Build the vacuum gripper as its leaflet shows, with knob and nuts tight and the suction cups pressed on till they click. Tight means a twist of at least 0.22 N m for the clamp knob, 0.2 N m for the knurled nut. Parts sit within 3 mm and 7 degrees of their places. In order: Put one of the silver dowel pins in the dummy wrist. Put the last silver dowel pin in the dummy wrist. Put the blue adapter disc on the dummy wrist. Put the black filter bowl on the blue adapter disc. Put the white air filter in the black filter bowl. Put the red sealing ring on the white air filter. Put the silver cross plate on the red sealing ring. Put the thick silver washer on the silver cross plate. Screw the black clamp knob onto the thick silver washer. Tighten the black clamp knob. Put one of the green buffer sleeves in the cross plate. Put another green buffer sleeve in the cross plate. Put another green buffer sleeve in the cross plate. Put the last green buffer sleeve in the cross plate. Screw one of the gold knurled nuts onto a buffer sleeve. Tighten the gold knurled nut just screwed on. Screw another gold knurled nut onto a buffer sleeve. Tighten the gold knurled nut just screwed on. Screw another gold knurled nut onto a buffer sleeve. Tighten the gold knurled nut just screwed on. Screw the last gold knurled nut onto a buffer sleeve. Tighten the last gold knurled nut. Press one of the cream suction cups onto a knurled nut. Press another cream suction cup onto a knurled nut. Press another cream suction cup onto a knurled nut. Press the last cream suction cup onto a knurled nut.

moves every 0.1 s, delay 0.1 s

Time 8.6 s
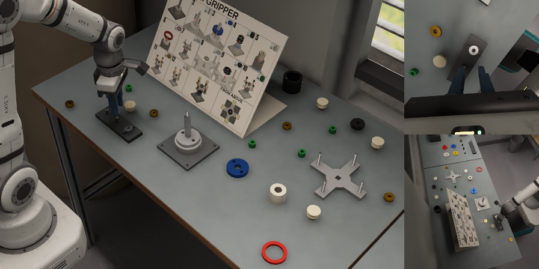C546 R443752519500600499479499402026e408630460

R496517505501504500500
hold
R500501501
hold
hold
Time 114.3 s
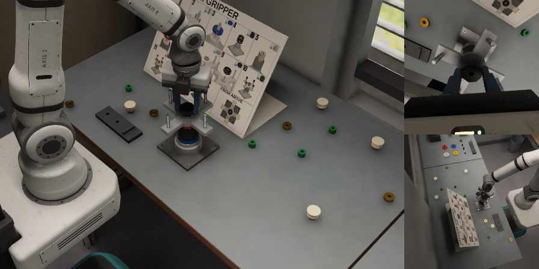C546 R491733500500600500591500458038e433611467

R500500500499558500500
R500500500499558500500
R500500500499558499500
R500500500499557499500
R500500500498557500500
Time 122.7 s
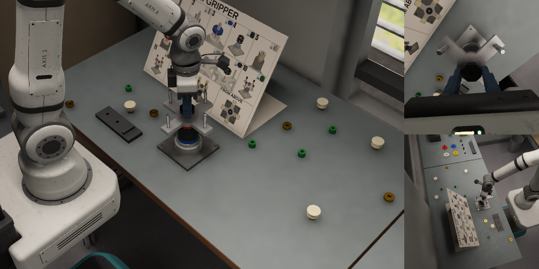C546 R491734500500600500486500401039e433611467

R501500499499554499500
R501500499499555500500
R501500499499555500500
R501500499498554500500
R500500499498554500500
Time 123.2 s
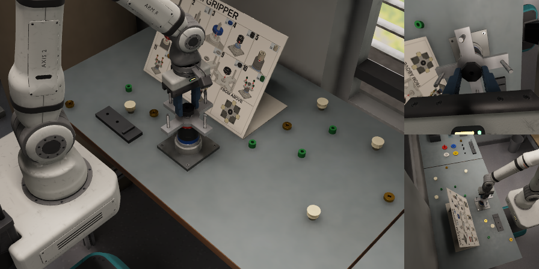C546 R491734500500600501415501448039e433611467

R500500499499555500500
R500500499499555501500
R500500499499554501500
R500500499499554500500
R500500499500543500500
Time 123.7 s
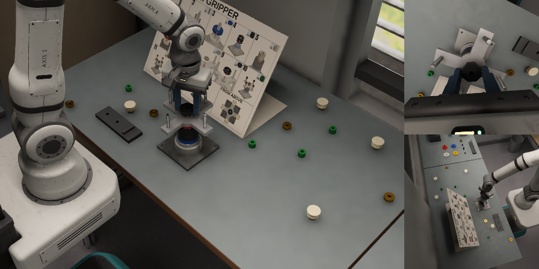C546 R492734500500600500409500542039e433611467

R500500499500522500500
hold
hold
R500500499500500500510
hold
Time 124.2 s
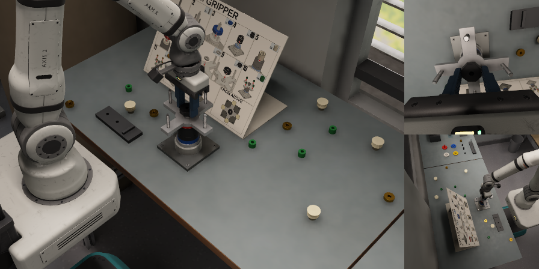C546 R492734500500600500432500573039e433611467

hold
R500500500
R500500501500496500500
R500500500500478500500
R500500500500458500500
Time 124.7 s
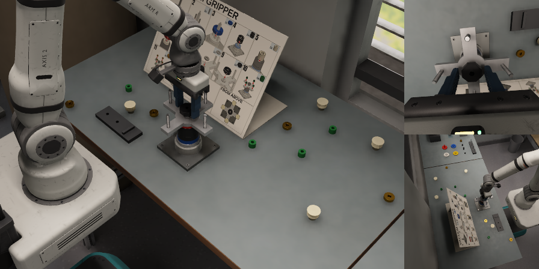C546 R492734500500600500424500564049e433611467

R500500500500448500500
R500500500500446501500
R500500500500446501500
R500500500501445500500
R500499500501445500500
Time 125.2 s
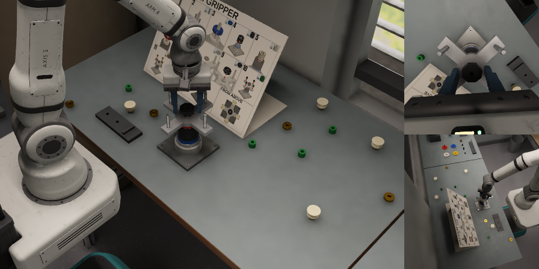C546 R492734500500600500403500474049e433611468

R500499500501446500500
R500500500500446500500
R500500500500446500500
R500500500500445501500
R500500500501445501500
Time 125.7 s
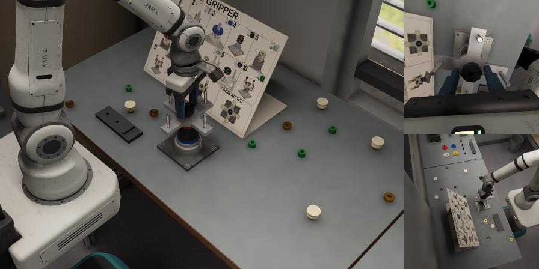C546 R492734500500600500468500405049e433611468

R500500500501446500500
R500500500501446500500
R500500500500445500500
R500500500500445500500
R500499500500446500500
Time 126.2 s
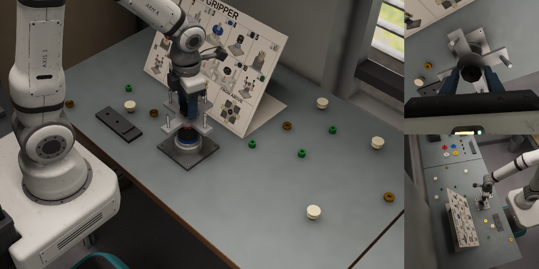C546 R492734500500600500553500415049e433611468

R499499499500446500500
R500500500500446500500
R500500500501445500500
R500500500501445501500
R500500499500446500500
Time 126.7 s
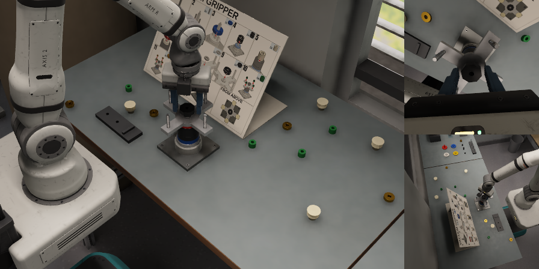C546 R492734500500600500600500507049e433611467

R500500500500446500500
R500500500501446500500
R500500500501445500500
R500500500500445500500
R500500500500446500500
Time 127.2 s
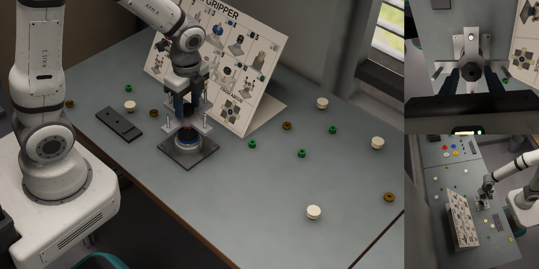C546 R492734500500600500550500587049e433611467

R500500500500450500500
R500500500501467500500
hold
R500499500500498500500
R500499500500500500475
